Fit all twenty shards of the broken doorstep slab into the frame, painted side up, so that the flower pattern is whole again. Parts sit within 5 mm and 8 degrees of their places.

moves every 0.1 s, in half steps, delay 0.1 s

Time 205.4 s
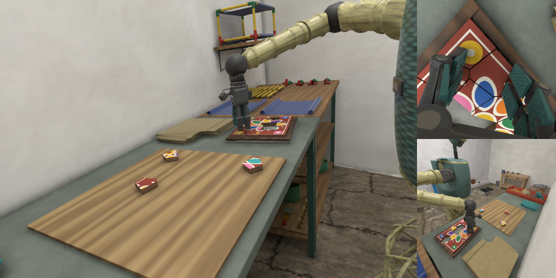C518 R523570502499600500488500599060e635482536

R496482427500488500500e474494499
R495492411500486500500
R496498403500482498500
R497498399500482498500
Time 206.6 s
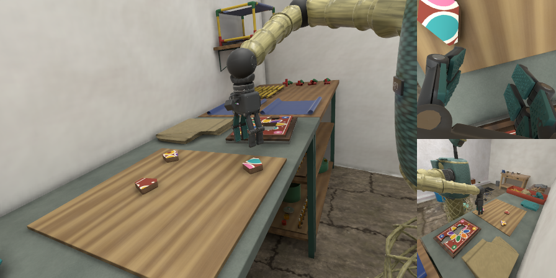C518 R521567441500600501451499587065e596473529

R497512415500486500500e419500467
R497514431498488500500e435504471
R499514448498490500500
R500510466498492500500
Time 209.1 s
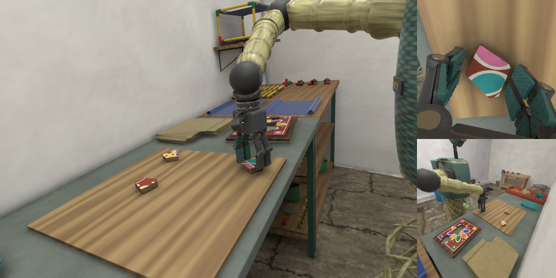C518 R520575420500600500440500580065e572474519

R500500498500500500477
hold
hold
hold
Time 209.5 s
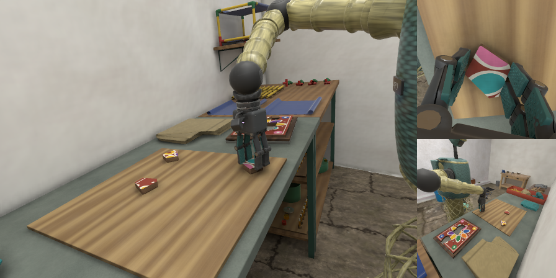C518 R520575420500600500440500580054e572474519

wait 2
R500490500
R502478502
R503462508500502500500
R508452519500506500500
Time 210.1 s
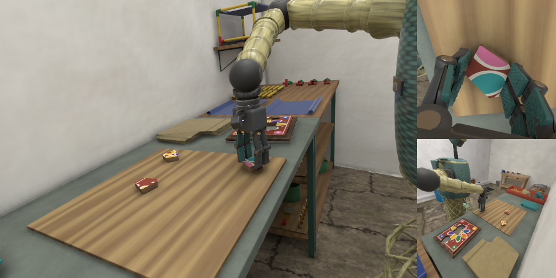C518 R520573420500600500440500580054e573473519

R516458538500512500500e560486526
R522472559500516500500e577500534
R528486577500522500500e593508538
R533496590502526500500e604512539
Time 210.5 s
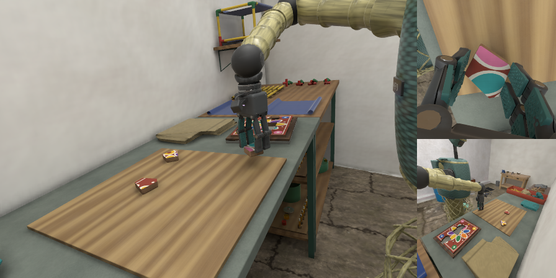C518 R523565428499600500447500585054e586470525

R535500592502528500500e613518538
R537500592500528498500e611522530
R536500594502528498500e616524528
R534498594502528500500
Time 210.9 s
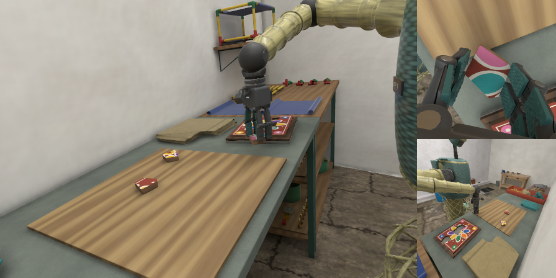C518 R531564449500600499466500594054e611474533

R534498594502526500500
R534500594502526500500
R534502594502528500500
R535504592502528498500
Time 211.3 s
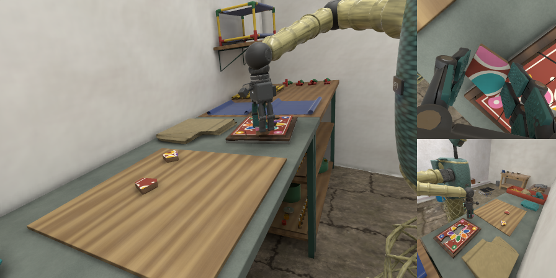C518 R539564470499600500486500599054e636480536

R531508586502526498500
R528510579502524500500
R523514565502520500500
R519514550502514500500
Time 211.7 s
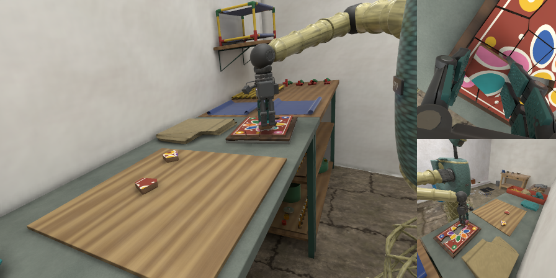C518 R547567491499600500509500600054e658488535

R511508533502510500500
R506504519
R501500508500502500500
hold
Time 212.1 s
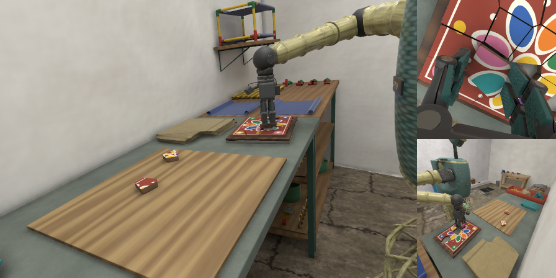C518 R549569498499600501515499599054e662490534

hold
R500498498
hold
hold
R500500500
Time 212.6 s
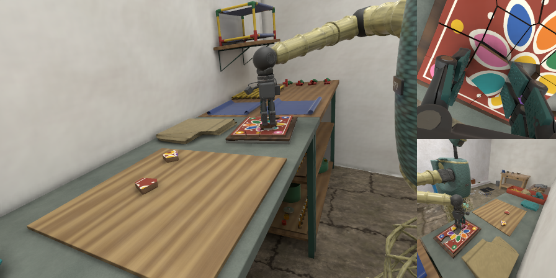C518 R549569498499600500515500599054e662490534

R500504500
R500506500
R498508498
R498510498
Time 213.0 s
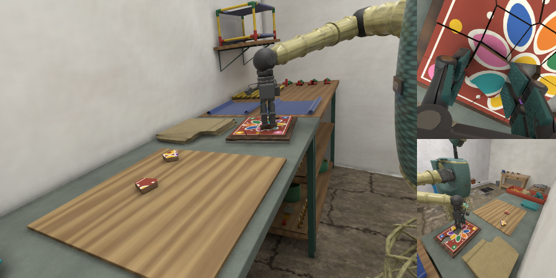C518 R549570498499600500515500599054e662490534

R500510498
R502510498
R502510498
R500508500
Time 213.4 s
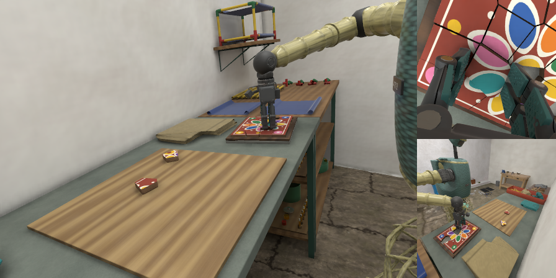C518 R549573498499600500515500599054e662491534

R498506500
hold
R500500498
hold
hold
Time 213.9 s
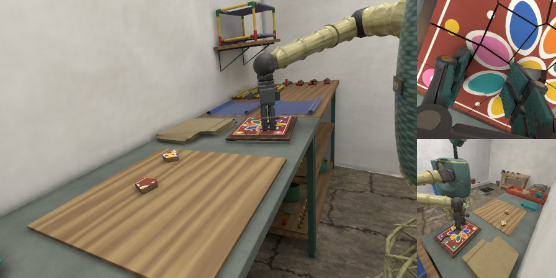C518 R549574498499600500515500599054e661491534

R500500498500500500510
R500500498500500500505
hold
hold
hold
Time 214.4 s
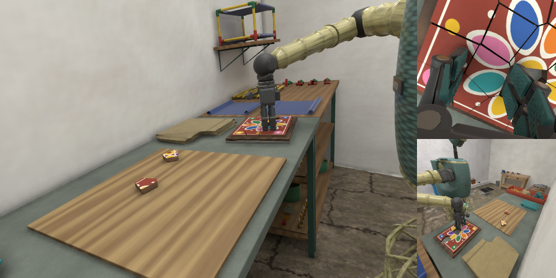C518 R549574498499600500515500599059e661491534

hold
R498492500
R496486498
R485476492500496500500
R469470487500492500514e463488504
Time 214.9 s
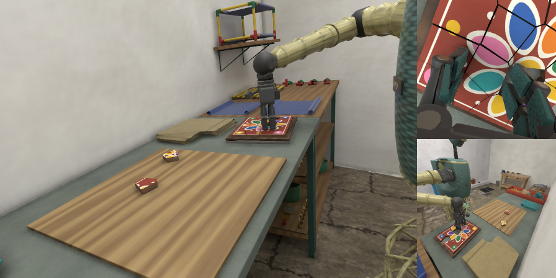C518 R549572498499600500515500599059e660490534

R446474476500488500500e437476509
R427484468500484498500e406466510
R411492465500480498500
R404498460500478500500
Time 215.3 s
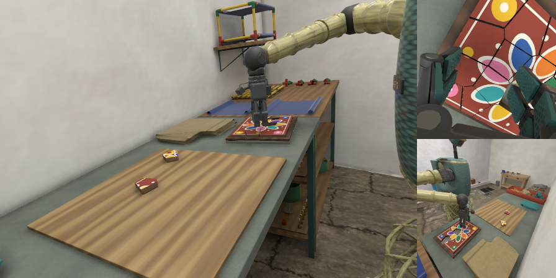C518 R538567493499600500506500600073e647485536

R402498458500478502500
R402500458500476502500
R400500457500476500500
R400500457500476500500e389486480
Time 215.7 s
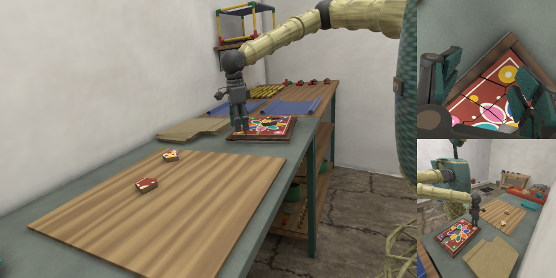C518 R514567483500600500486500599073e614476534

R402498460500476502500
R404500460500478502500
R400498459502478502500
R400500457502476502500
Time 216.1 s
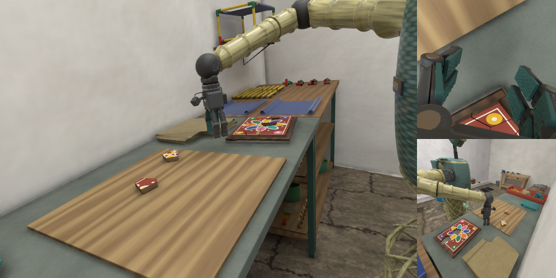C518 R492567474500600500469500595073e590474527

R402500460500476502500
R404504460500478502500e410514458
R407510462500480502500e416516457
R417514467500480502500e426514458
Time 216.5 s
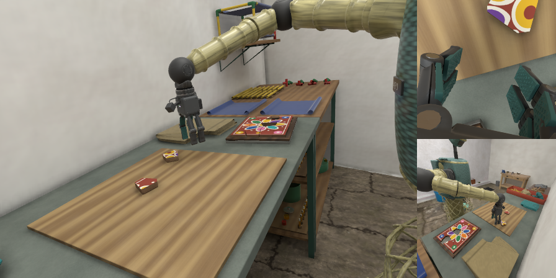C518 R472567466500600500454500589073e573474520

R432514473500484502500e439512463
R448512478500488502500e453514471
R465510486500492502500
R479506494502496502500
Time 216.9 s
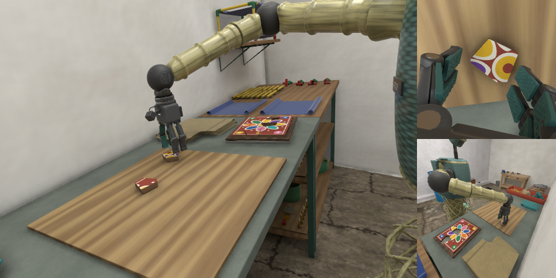C518 R457571460500600500444500583073e559477511

R492502499502498502500
hold
hold
R500500500
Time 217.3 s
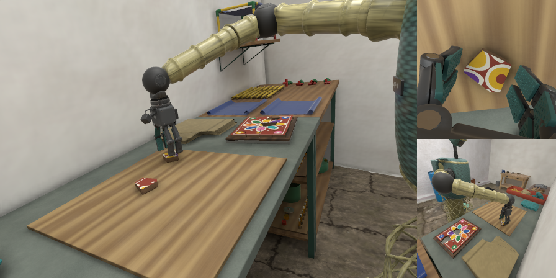C518 R454572459500600500442499581073e557478510

hold
R500502500
R500506500
R500512500
R500516500
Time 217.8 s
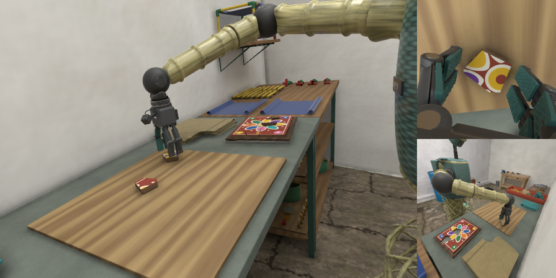C518 R454573459499600500442499581073e557479510

R500514498
R500508498
hold
R500500500
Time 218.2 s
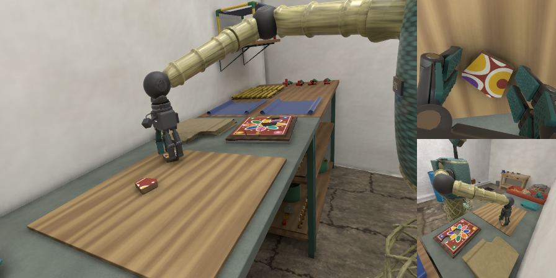C518 R454575459500600500442499581073e556480509

hold
hold
R500500498500500500478
hold
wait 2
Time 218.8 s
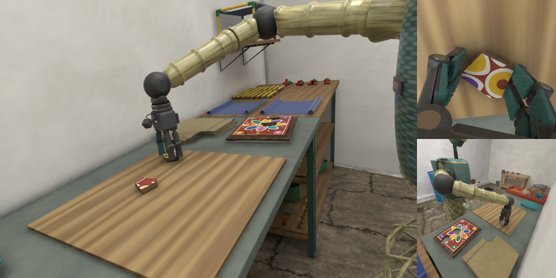C518 R454575459499600500442499581062e556480509

hold
hold
R500490500
R502478500
R510460505500498500500
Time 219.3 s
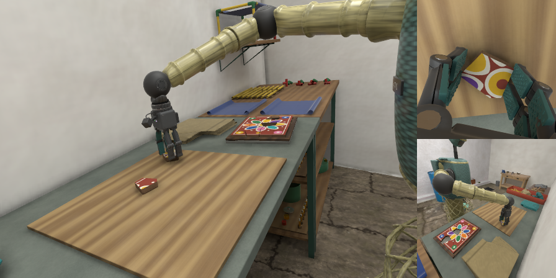C518 R454574459499600500442499581061e556480509

R521450510500494500500
R540456520500488500500
R559472530500482498500
R578488540500478498500
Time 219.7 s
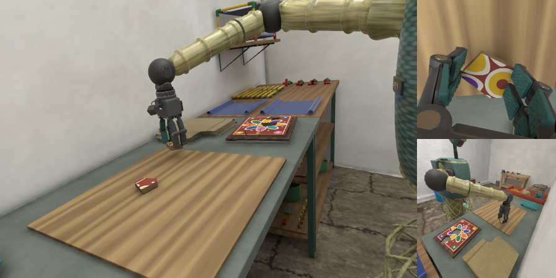C518 R463565463499600501435499576061e566474515

R590494546500476500500
R595498548500474498500e595508550
R595498548500472498500
R595500548500474498500
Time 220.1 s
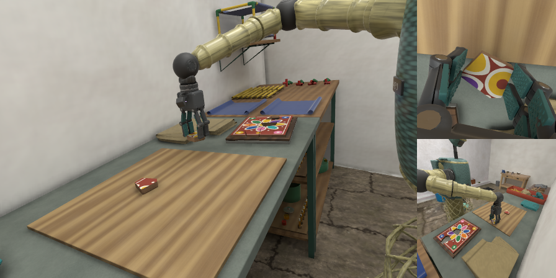C518 R483564474499600501421499561061e587475526

R595500548500474498500
R595500548500472498500
R595498548500472498500
R595498548500474498500
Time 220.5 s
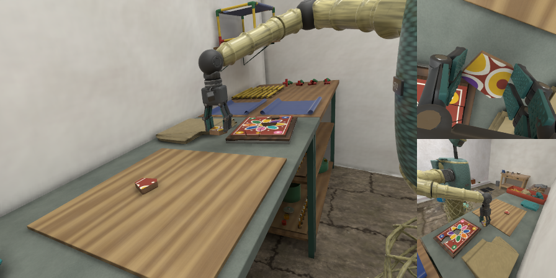C518 R504564485499600501410499544061e611477533

R595498548500474498500
R595500550500472498500e615530514
R595500550500472498500e618534508
R595502548500474498500e618536502
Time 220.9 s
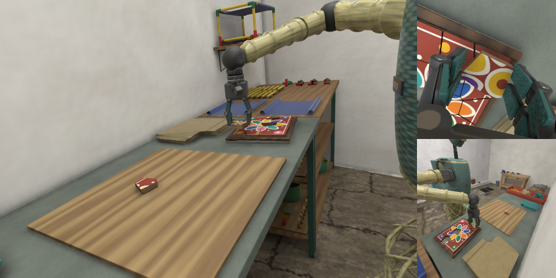C518 R526564496499600500403499524061e637482536

R595504548502474498500
R590508546502474498500
R580512541500478498500
R565514533500482498500
